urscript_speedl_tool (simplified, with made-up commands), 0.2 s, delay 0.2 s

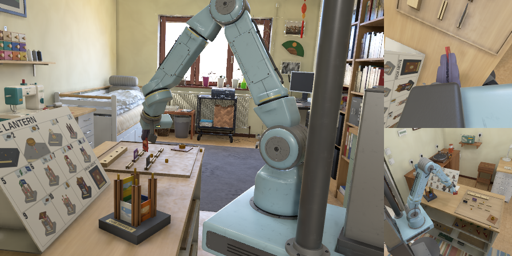R -154 250 1072, -26 84 49, 88 0 47, 2. Base. Camera 413, 1 19 98, 100 -4 0

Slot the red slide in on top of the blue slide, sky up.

speedl(in_tool([-0.155, -0.100, -0.153, 0.19, 0.00, -0.31]), a=5)
rq_move(255)
set_base([0.000, 0.000, 0.00])
